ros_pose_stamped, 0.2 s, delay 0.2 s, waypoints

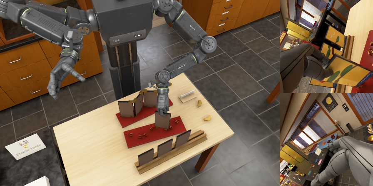R 529 -298 1468, 96 27 -12, 26 -96 -6, 81, tips 13 -10 103, 18 89 104, 3 90 105, -11 90 102, -24 88 86. L 455 78 984, 29 12 -95, -83 53 -19, 4, tips 13 -29 105, 20 -45 106, 5 -46 105, -8 -35 47, -18 -35 43. Base. Camera 1019 -194 2011, -58 15 -80, 30 95 -4
right_pose: {position: {x: 0.5291, y: -0.2982, z: 1.4681}, orientation: {x: -0.744, y: -0.080, z: -0.655, w: 0.108}}
right_gripper: {position: 0.0806}
right_thumb: {thumb_x: 0.0125, thumb_y: -0.0104, thumb_z: 0.1033}
right_index: {index_x: 0.0178, index_y: 0.0890, index_z: 0.1043}
right_middle: {middle_x: 0.0033, middle_y: 0.0896, middle_z: 0.1053}
right_ring: {ring_x: -0.0106, ring_y: 0.0899, ring_z: 0.1022}
right_little: {little_x: -0.0236, little_y: 0.0879, little_z: 0.0858}
left_pose: {position: {x: 0.4551, y: 0.0777, z: 0.9836}, orientation: {x: -0.484, y: 0.860, z: -0.018, w: 0.161}}
left_gripper: {position: 0.0040}
left_thumb: {thumb_x: 0.0126, thumb_y: -0.0286, thumb_z: 0.1046}
left_index: {index_x: 0.0200, index_y: -0.0447, index_z: 0.1062}
left_middle: {middle_x: 0.0052, middle_y: -0.0457, middle_z: 0.1051}
left_ring: {ring_x: -0.0081, ring_y: -0.0353, ring_z: 0.0473}
left_little: {little_x: -0.0184, little_y: -0.0351, little_z: 0.0429}
base: {forward: 0.0000, left: 0.0000, turn_left: 0.000}

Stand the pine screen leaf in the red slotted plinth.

right_pose: {position: {x: 0.5290, y: -0.2978, z: 1.4683}, orientation: {x: -0.744, y: -0.080, z: -0.655, w: 0.108}}
left_pose: {position: {x: 0.4546, y: 0.0768, z: 0.9794}, orientation: {x: -0.484, y: 0.861, z: -0.015, w: 0.158}}
left_gripper: {position: 0.0000}
left_thumb: {thumb_x: 0.0138, thumb_y: -0.0377, thumb_z: 0.1016}
left_index: {index_x: 0.0183, index_y: -0.0387, index_z: 0.1040}
left_middle: {middle_x: 0.0054, middle_y: -0.0416, middle_z: 0.1032}
left_ring: {ring_x: -0.0082, ring_y: -0.0349, ring_z: 0.0475}
left_little: {little_x: -0.0182, little_y: -0.0352, little_z: 0.0430}
base: {forward: -0.0002, left: -0.0001, turn_left: 0.000}
